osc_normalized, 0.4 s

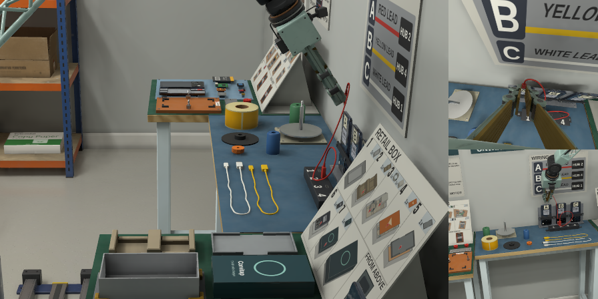R 869 619 225, 56 3 -83, -2 -100 -6, 11. Camera 446 -1164 738, 7 93 -35, 100 -7 2

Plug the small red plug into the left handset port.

[0.039, -0.002, -0.011, -0.024, -0.022, 0.016, 1.00]
